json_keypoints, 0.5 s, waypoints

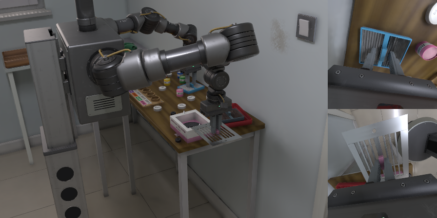R 454 -174 884, 0 0 -100, -100 -9 0, 11. L 626 459 811, 0 0 -100, -96 -28 0, 32. Base. Camera -133 -1324 1592, 29 86 -43, 94 -34 -5
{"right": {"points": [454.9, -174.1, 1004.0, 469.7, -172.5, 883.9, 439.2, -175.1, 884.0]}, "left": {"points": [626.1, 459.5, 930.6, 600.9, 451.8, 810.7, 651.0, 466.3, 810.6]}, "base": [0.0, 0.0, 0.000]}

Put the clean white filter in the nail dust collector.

{"right": {"points": [454.8, -174.2, 1004.3, 468.1, -172.9, 884.3, 440.6, -175.2, 884.4]}, "left": {"points": [626.5, 459.4, 933.5, 613.3, 455.2, 813.5, 639.4, 462.8, 813.5]}, "base": [0.1, 0.0, 0.000]}
